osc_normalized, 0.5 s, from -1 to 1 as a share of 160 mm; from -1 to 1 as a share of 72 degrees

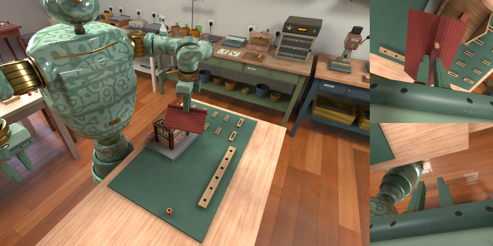R 374 -360 277, -1 0 -100, 24 -97 0, 24. L 469 153 271, 0 0 -100, -47 88 0, 10. Base. Camera 894 -297 710, -53 55 -64, 72 70 1

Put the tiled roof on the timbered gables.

[0.000, 0.000, 0.000, 0.000, 0.000, 0.000, 0.57, -0.222, 0.036, 0.014, 0.005, -0.001, -0.492, 1.00, 0.000, 0.000, 0.000]
